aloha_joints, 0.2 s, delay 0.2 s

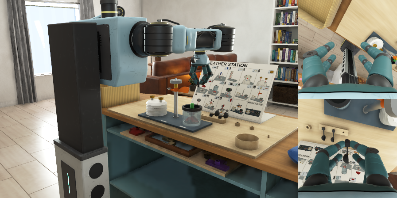R joints 89 18 -86 74 -93 91 133, 541 -54 1063, 3 0 -100, -22 97 0, 7, tips 18 -11 131, 19 12 132, -19 21 131, -19 -21 131. L joints 102 84 -77 119 -76 111 -19, 367 360 1187, 0 0 -100, 56 -83 0, 60, tips 19 38 131, 19 -38 131, -19 -38 131, -19 38 131. Torso joints 788. Base. Camera -542 -847 1292, 66 71 -23, 73 -68 -2
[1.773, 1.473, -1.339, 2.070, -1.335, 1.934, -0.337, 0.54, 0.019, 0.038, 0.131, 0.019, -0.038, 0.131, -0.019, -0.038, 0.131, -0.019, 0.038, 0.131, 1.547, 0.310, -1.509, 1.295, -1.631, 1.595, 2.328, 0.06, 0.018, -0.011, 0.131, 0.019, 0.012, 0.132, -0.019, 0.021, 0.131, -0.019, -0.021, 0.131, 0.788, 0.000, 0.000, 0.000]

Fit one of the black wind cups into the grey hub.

[1.773, 1.473, -1.339, 2.070, -1.336, 1.934, -0.338, 0.54, 0.019, 0.039, 0.131, 0.019, -0.038, 0.131, -0.019, -0.039, 0.131, -0.019, 0.038, 0.131, 1.638, 0.233, -1.443, 1.489, -1.559, 1.684, 2.344, 0.00, 0.019, -0.004, 0.129, 0.019, 0.001, 0.127, -0.019, 0.022, 0.131, -0.019, -0.022, 0.131, 0.788, 0.000, 0.000, 0.000]
